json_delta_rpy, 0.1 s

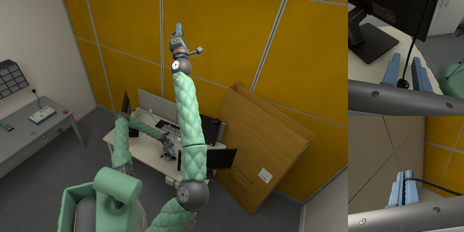R 461 443 1458, 15 84 52, 49 40 -78, 2. L 521 645 168, 38 -85 -37, -92 -37 -11, 22. Camera 199 -455 1793, 20 69 -69, 97 -25 3

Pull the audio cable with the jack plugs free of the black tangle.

{"right": {"grip": 0.00}, "left": {"position": {"x": 2.4, "y": -5.1, "z": -3.1}, "rotation": {"roll": -0.2, "pitch": 0.1, "yaw": 0.0}, "grip": 0.12}}
